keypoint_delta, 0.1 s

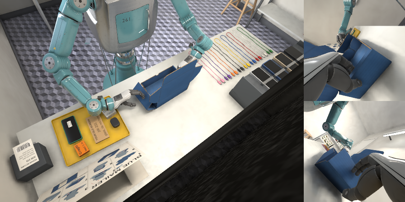R -25 819 470, 72 68 14, 59 -71 39, 50, tips 15 14 125, 21 78 125, 4 80 126. L 223 834 640, -1 95 -31, 81 19 56, 3, tips 15 -36 124, 22 -54 125, 4 -54 126. Base. Camera 890, 5 87 50, 100 -6 0

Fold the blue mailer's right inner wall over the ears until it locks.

R510513508506496503506485506t500500500i500501500m500499500 L500500500495499497502500502t507472487i497519490m501509496
